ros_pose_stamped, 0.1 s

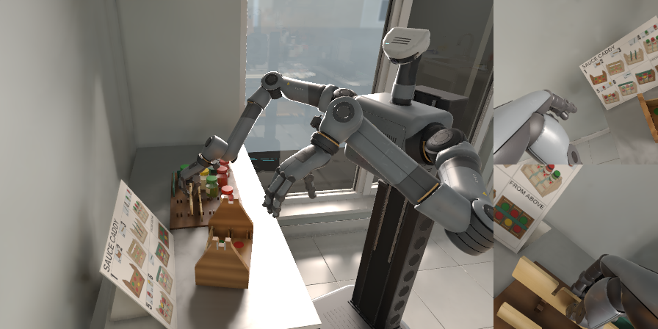R 646 -406 98, 1 0 -100, 97 -26 1, 1, tips 16 38 123, 24 55 124, 6 55 124, -13 40 60. L 568 187 398, 0 0 -100, -100 0 0, 96, tips 17 13 122, 29 -106 123, 6 -107 125, -18 -107 121. Camera 947 725 811, -39 -80 -45, -90 43 2
right_pose: {position: {x: 0.6463, y: -0.4061, z: 0.0983}, orientation: {x: 0.792, y: 0.610, z: 0.003, w: 0.003}}
right_gripper: {position: 0.0010}
right_thumb: {thumb_x: 0.0163, thumb_y: 0.0380, thumb_z: 0.1233}
right_index: {index_x: 0.0243, index_y: 0.0555, index_z: 0.1244}
right_middle: {middle_x: 0.0056, middle_y: 0.0553, middle_z: 0.1242}
right_ring: {ring_x: -0.0132, ring_y: 0.0402, ring_z: 0.0597}
left_pose: {position: {x: 0.5682, y: 0.1873, z: 0.3979}, orientation: {x: 0.707, y: -0.707, z: 0.000, w: 0.000}}
left_gripper: {position: 0.0960}
left_thumb: {thumb_x: 0.0169, thumb_y: 0.0126, thumb_z: 0.1220}
left_index: {index_x: 0.0291, index_y: -0.1060, index_z: 0.1235}
left_middle: {middle_x: 0.0056, middle_y: -0.1069, middle_z: 0.1246}
left_ring: {ring_x: -0.0180, ring_y: -0.1070, ring_z: 0.1210}

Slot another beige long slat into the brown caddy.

right_pose: {position: {x: 0.6423, y: -0.3586, z: 0.1218}, orientation: {x: 0.792, y: 0.610, z: 0.000, w: 0.000}}
right_gripper: {position: 0.0000}
right_thumb: {thumb_x: 0.0184, thumb_y: 0.0529, thumb_z: 0.1178}
right_index: {index_x: 0.0232, index_y: 0.0483, index_z: 0.1215}
right_middle: {middle_x: 0.0056, middle_y: 0.0483, middle_z: 0.1207}
right_ring: {ring_x: -0.0132, ring_y: 0.0412, ring_z: 0.0571}
left_pose: {position: {x: 0.5683, y: 0.1878, z: 0.3979}, orientation: {x: 0.707, y: -0.707, z: 0.000, w: 0.000}}
